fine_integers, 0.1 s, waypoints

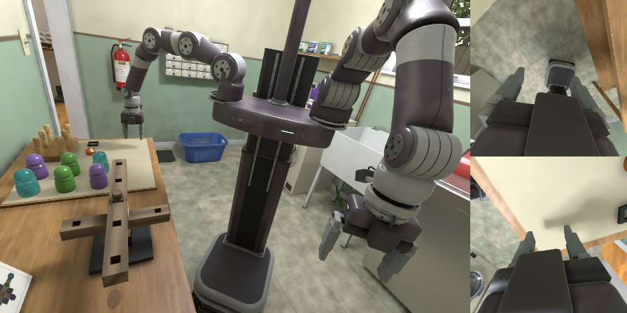R 22 -653 872, 0 -1 -100, 50 -87 1, 61. L 516 255 1037, 0 0 -100, 0 -100 0, 94. Base. Camera 849 86 1351, -87 -21 -45, -31 94 15
2177,-65289,87186,30275,8086,-17,6053,51592,25496,103697,31369,2,-55,9400,0,0,0

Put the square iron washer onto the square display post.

1994,-65731,86844,30280,8095,-15,6053,51411,25072,103827,31414,-1,-15,9400,-1505,-4560,551
